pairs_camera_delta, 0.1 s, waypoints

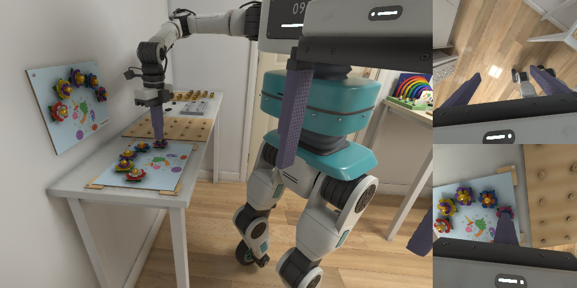R -196 -29 720, -3 90 44, 43 -39 82, 0. L 126 45 217, -2 89 45, -54 -39 75, 128. Base. Camera 352, 2 -89 -45

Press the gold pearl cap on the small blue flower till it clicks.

R: position x=+0 y=+15 z=+9 rotation rx=+0.2 ry=+0.3 rz=-0.4 | L: position x=-3 y=+0 z=+0 rotation rx=+0.0 ry=+0.1 rz=-0.2 | base forward=+0 left=+0 turn_left=+0.0
